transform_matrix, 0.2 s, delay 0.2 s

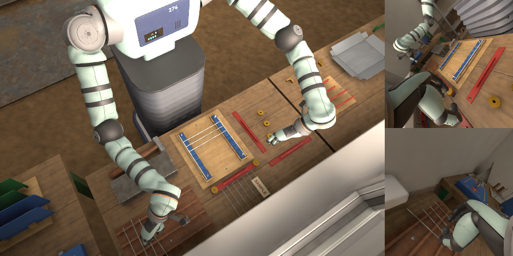R 612 -344 94, 17 4 -98, 17 -99 -1, 5, tips 14 27 90, 15 52 92, 5 36 62. L 558 204 97, 0 0 -100, 21 98 0, 19, tips 14 -17 91, 14 -61 92, 5 -36 62. Base. Camera 709 -263 1001, -37 22 -90, 52 85 0
right matrix: 0.971 0.169 0.168 0.612 0.164 -0.986 0.040 -0.344 0.172 -0.012 -0.985 0.094; gripper: 0.005; thumb: 0.014 0.027 0.090; index: 0.015 0.052 0.092; middle: 0.005 0.036 0.062
left matrix: -0.978 0.208 -0.003 0.558 0.208 0.978 -0.001 0.204 0.003 -0.001 -1.000 0.097; gripper: 0.019; thumb: 0.014 -0.017 0.091; index: 0.014 -0.061 0.092; middle: 0.005 -0.036 0.062
base: 0.000 0.000 0.000

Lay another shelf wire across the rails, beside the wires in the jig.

right matrix: 0.977 0.118 0.176 0.620 0.116 -0.993 0.023 -0.358 0.178 -0.002 -0.984 0.043; thumb: 0.015 0.027 0.090
left thumb: 0.014 -0.016 0.091
